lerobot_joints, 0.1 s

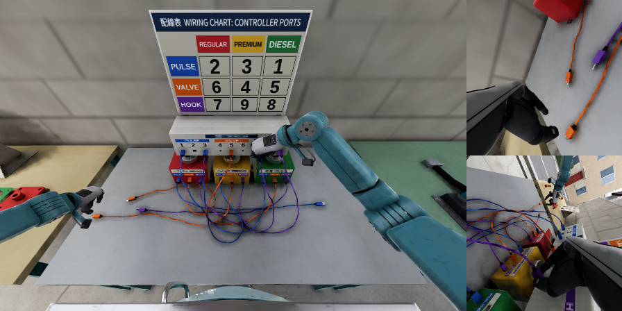R joints 47 27 -37 99 62 -75 -55, 521 -98 244, 42 0 -91, 0 100 0, 2, tips 15 35 124, 16 59 125, 6 45 62. L joints 4 77 -33 99 23 -38 36, 401 544 89, -1 42 -91, -100 8 5, 15, tips 16 -26 125, 16 -69 125, 6 -43 74. Torso joints 406. Base. Head 0 46. Camera 119 0 663, 69 0 -72, 0 -100 0
{"right_j1.pos": 46.9, "right_j2.pos": 26.6, "right_j3.pos": -37.2, "right_j4.pos": 98.9, "right_j5.pos": 62.1, "right_j6.pos": -74.9, "right_j7.pos": -54.6, "right_grip.pos": 2, "right_thumb_x.pos": 15.4, "right_thumb_y.pos": 35.1, "right_thumb_z.pos": 123.6, "right_index_x.pos": 15.7, "right_index_y.pos": 58.6, "right_index_z.pos": 124.9, "right_middle_x.pos": 6.5, "right_middle_y.pos": 45.1, "right_middle_z.pos": 62.3, "left_j1.pos": 3.9, "left_j2.pos": 77.2, "left_j3.pos": -33.5, "left_j4.pos": 98.6, "left_j5.pos": 23.0, "left_j6.pos": -38.4, "left_j7.pos": 36.5, "left_grip.pos": 16, "left_thumb_x.pos": 15.7, "left_thumb_y.pos": -25.8, "left_thumb_z.pos": 124.8, "left_index_x.pos": 15.6, "left_index_y.pos": -68.7, "left_index_z.pos": 125.2, "left_middle_x.pos": 6.0, "left_middle_y.pos": -43.3, "left_middle_z.pos": 73.9, "t1.pos": 405.6, "forward.pos": 0.0, "left.pos": 0.0, "turn_left.pos": 0.0, "pan.pos": 0.0, "tilt.pos": 46.0}

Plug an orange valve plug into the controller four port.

{"right_j1.pos": 46.8, "right_j2.pos": 26.8, "right_j3.pos": -37.1, "right_j4.pos": 99.1, "right_j5.pos": 62.1, "right_j6.pos": -74.8, "right_j7.pos": -54.5, "right_grip.pos": 0, "right_thumb_x.pos": 18.2, "right_thumb_y.pos": 58.6, "right_thumb_z.pos": 114.0, "right_index_x.pos": 20.8, "right_index_y.pos": 34.7, "right_index_z.pos": 114.1, "right_middle_x.pos": 6.5, "right_middle_y.pos": 45.2, "right_middle_z.pos": 62.1, "left_j1.pos": 1.3, "left_j2.pos": 73.8, "left_j3.pos": -32.1, "left_j4.pos": 91.8, "left_j5.pos": 16.9, "left_j6.pos": -34.3, "left_j7.pos": 41.7, "left_grip.pos": 16, "left_thumb_x.pos": 15.5, "left_thumb_y.pos": -25.8, "left_thumb_z.pos": 124.8, "left_index_x.pos": 15.4, "left_index_y.pos": -69.0, "left_index_z.pos": 125.3, "left_middle_x.pos": 5.8, "left_middle_y.pos": -43.7, "left_middle_z.pos": 73.6, "t1.pos": 405.6, "forward.pos": 0.0, "left.pos": 0.0, "turn_left.pos": 0.0, "pan.pos": 0.0, "tilt.pos": 46.0}
